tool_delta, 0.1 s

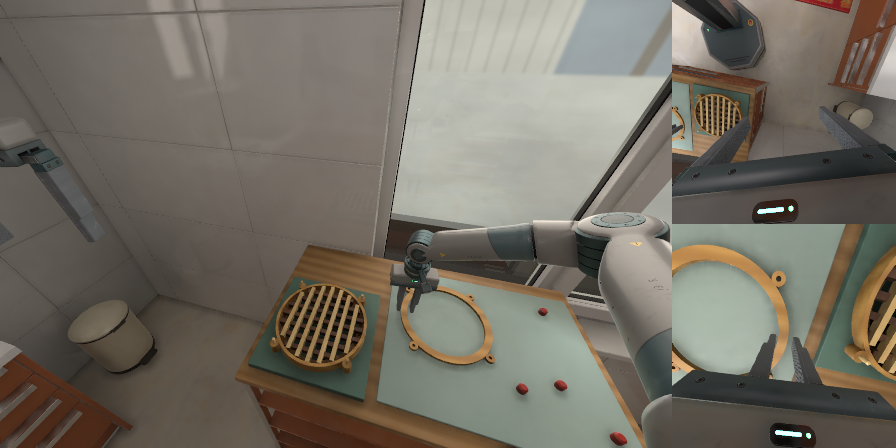R 225 687 484, 0 100 0, -98 0 17, 30. L -453 240 301, 0 100 0, -100 0 -7, 128. Base. Camera 739, 0 59 81, 100 0 0

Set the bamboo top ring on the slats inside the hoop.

R500498506500500500500 L500501500 B500500500
